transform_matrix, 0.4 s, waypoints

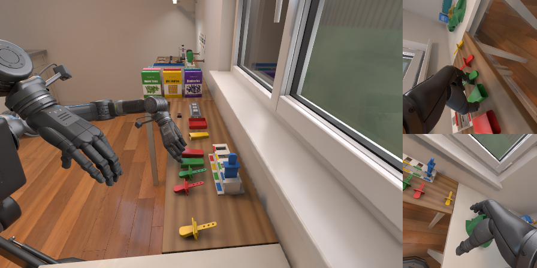R 434 46 262, 0 0 -100, 100 0 0, 96, tips 15 -12 123, 21 106 124, 4 106 125, -13 107 122, -28 104 102. L 503 418 53, 47 17 -87, -35 94 0, 36, tips 15 -12 124, 15 -82 125, 7 -44 74, -10 -40 66, -22 -39 60. Camera 723 -244 539, -17 86 -49, 98 21 2
right matrix: 0.001 1.000 -0.002 0.434 1.000 -0.001 -0.001 0.046 -0.001 -0.002 -1.000 0.262; gripper: 0.096; thumb: 0.015 -0.012 0.123; index: 0.021 0.106 0.124; middle: 0.004 0.106 0.125; ring: -0.013 0.107 0.122; little: -0.028 0.104 0.102
left matrix: -0.814 -0.345 0.467 0.503 -0.300 0.939 0.171 0.418 -0.497 -0.001 -0.868 0.053; gripper: 0.036; thumb: 0.015 -0.012 0.124; index: 0.015 -0.082 0.125; middle: 0.007 -0.044 0.074; ring: -0.010 -0.040 0.066; little: -0.022 -0.039 0.060

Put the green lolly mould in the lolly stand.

right matrix: 0.001 1.000 -0.002 0.434 1.000 -0.001 -0.002 0.047 -0.002 -0.002 -1.000 0.262
left matrix: -0.815 -0.345 0.466 0.512 -0.300 0.939 0.171 0.420 -0.496 -0.001 -0.868 0.018; gripper: 0.035; thumb: 0.015 -0.013 0.124; index: 0.015 -0.081 0.125; little: -0.021 -0.039 0.059
